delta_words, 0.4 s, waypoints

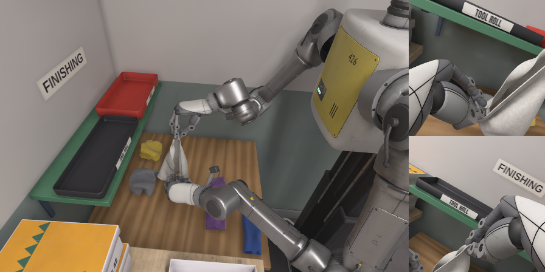R -69 517 586, -39 91 -16, -92 -39 2, 0, tips 17 43 135, 25 53 135, 7 52 136, -11 52 131. L -70 668 519, -16 55 82, 98 1 19, 0, tips 18 -46 133, 26 -60 135, 7 -58 135, -11 -54 131. Base. Camera 885, 3 66 75, 100 -4 0

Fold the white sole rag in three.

R right 1 up 3 near 2 tipaway 0 open 1t503521493i496488496m499494497r500500500 L right 1 down 1 away 4 tipaway 1t501488495i498509496m499505498 B500500500
